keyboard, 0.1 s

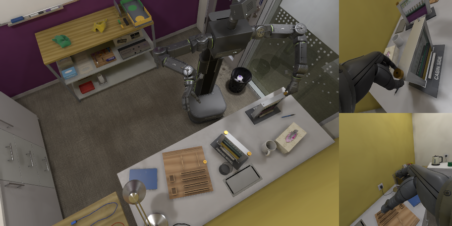R 120 994 524, 45 53 -72, -72 -27 -64, 81, tips 13 -10 103, 18 89 104, 3 90 105, -11 90 102, -24 88 86. L 873 1305 791, 1 100 3, 20 -3 98, 18, tips 13 -18 104, 13 -60 105, 6 -37 55, -9 -35 48, -18 -35 44. Base. Camera 2291, -2 90 43, 100 2 0

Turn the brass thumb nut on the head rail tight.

L> s1 q11
